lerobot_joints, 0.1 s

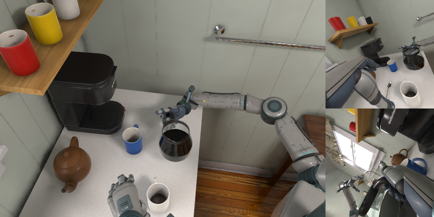R joints 104 38 63 66 59 -88 19, 581 -54 1077, -65 72 24, 74 67 -1, 0, tips 55 100 78, 21 36 73, 5 33 70, -11 30 65, -27 36 67. L joints 143 78 82 103 92 89 168, 469 253 1174, 13 -36 -93, -89 36 -26, 93, tips 15 10 122, 21 -103 119, 4 -105 123, -13 -106 119, -28 -102 98. Torso joints 677. Camera 239 427 1870, 41 -51 -76, -78 -62 0
{"right_j1.pos": 104.0, "right_j2.pos": 37.9, "right_j3.pos": 63.1, "right_j4.pos": 65.5, "right_j5.pos": 58.6, "right_j6.pos": -88.4, "right_j7.pos": 19.4, "right_grip.pos": 0, "right_thumb_x.pos": 55.0, "right_thumb_y.pos": 99.7, "right_thumb_z.pos": 78.0, "right_index_x.pos": 21.0, "right_index_y.pos": 36.4, "right_index_z.pos": 73.1, "right_middle_x.pos": 4.9, "right_middle_y.pos": 33.0, "right_middle_z.pos": 70.4, "right_ring_x.pos": -10.6, "right_ring_y.pos": 30.0, "right_ring_z.pos": 65.2, "right_little_x.pos": -27.3, "right_little_y.pos": 35.8, "right_little_z.pos": 67.0, "left_j1.pos": 142.6, "left_j2.pos": 78.1, "left_j3.pos": 82.0, "left_j4.pos": 102.6, "left_j5.pos": 92.3, "left_j6.pos": 89.2, "left_j7.pos": 168.3, "left_grip.pos": 100, "left_thumb_x.pos": 15.0, "left_thumb_y.pos": 9.8, "left_thumb_z.pos": 122.0, "left_index_x.pos": 21.3, "left_index_y.pos": -103.4, "left_index_z.pos": 119.1, "left_middle_x.pos": 4.0, "left_middle_y.pos": -104.9, "left_middle_z.pos": 122.9, "left_ring_x.pos": -12.6, "left_ring_y.pos": -105.6, "left_ring_z.pos": 119.4, "left_little_x.pos": -28.3, "left_little_y.pos": -101.5, "left_little_z.pos": 98.4, "t1.pos": 676.8}

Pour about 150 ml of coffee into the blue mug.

{"right_j1.pos": 104.3, "right_j2.pos": 38.4, "right_j3.pos": 63.2, "right_j4.pos": 66.4, "right_j5.pos": 58.8, "right_j6.pos": -87.9, "right_j7.pos": 19.6, "right_grip.pos": 0, "right_thumb_x.pos": 54.5, "right_thumb_y.pos": 99.9, "right_thumb_z.pos": 78.0, "right_index_x.pos": 22.0, "right_index_y.pos": 36.2, "right_index_z.pos": 67.5, "right_middle_x.pos": 4.9, "right_middle_y.pos": 33.5, "right_middle_z.pos": 65.2, "right_ring_x.pos": -11.6, "right_ring_y.pos": 30.2, "right_ring_z.pos": 60.6, "right_little_x.pos": -27.4, "right_little_y.pos": 35.1, "right_little_z.pos": 65.3, "left_j1.pos": 142.6, "left_j2.pos": 78.3, "left_j3.pos": 82.1, "left_j4.pos": 102.8, "left_j5.pos": 92.3, "left_j6.pos": 89.2, "left_j7.pos": 168.4, "left_grip.pos": 100, "left_thumb_x.pos": 15.0, "left_thumb_y.pos": 9.8, "left_thumb_z.pos": 122.0, "left_index_x.pos": 21.3, "left_index_y.pos": -103.4, "left_index_z.pos": 119.1, "left_middle_x.pos": 4.0, "left_middle_y.pos": -104.9, "left_middle_z.pos": 122.9, "left_ring_x.pos": -12.6, "left_ring_y.pos": -105.6, "left_ring_z.pos": 119.4, "left_little_x.pos": -28.3, "left_little_y.pos": -101.5, "left_little_z.pos": 98.4, "t1.pos": 677.0}
